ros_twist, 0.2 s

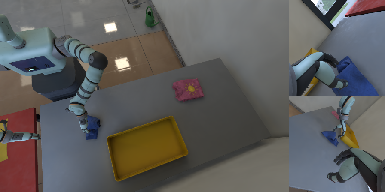R 514 -106 133, 0 1 -100, 34 94 1, 34, tips 12 16 104, 18 62 105, 4 63 105. L 527 185 79, -7 0 -100, -100 7 7, 50, tips 13 -8 104, 18 -71 105, 3 -71 105. Base. Camera 787 464 998, -36 16 -92, 31 95 4

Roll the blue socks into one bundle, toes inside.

right_twist: {linear: {x: 0.000, y: 0.000, z: 0.000}, angular: {x: 0.00, y: 0.00, z: 0.00}}
right_gripper: {position: 0.034}
right_thumb: {thumb_x: 0.000, thumb_y: 0.000, thumb_z: 0.000}
right_index: {index_x: 0.000, index_y: 0.000, index_z: 0.000}
right_middle: {middle_x: 0.000, middle_y: 0.000, middle_z: 0.000}
left_twist: {linear: {x: -0.023, y: 0.003, z: 0.031}, angular: {x: -0.11, y: -0.41, z: -0.32}}
left_gripper: {position: 0.056}
left_thumb: {thumb_x: 0.000, thumb_y: 0.007, thumb_z: 0.000}
left_index: {index_x: 0.000, index_y: -0.006, index_z: 0.000}
left_middle: {middle_x: 0.000, middle_y: -0.006, middle_z: 0.000}
cmd_vel: {linear: {x: 0.000, y: 0.000}, angular: {z: 0.00}}
